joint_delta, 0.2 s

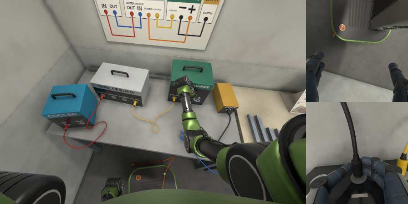R joints 3 18 81 -41 -102 -83, 577 -319 927, 8 -3 -100, 28 96 0, 15, tips 0 -16 144, 12 16 146, -12 17 147. L joints -11 -35 80 7 -85 8, 36 215 653, -1 0 -100, -100 0 1, 126, tips 0 75 145, 12 -74 147, -12 -74 147. Torso joints 730. Base. Head -7 57. Camera 100 -8 1722, 54 -6 -84, -12 -99 0

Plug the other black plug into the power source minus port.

R501502497500501501485t500528485i500474487m500473487 B500500500
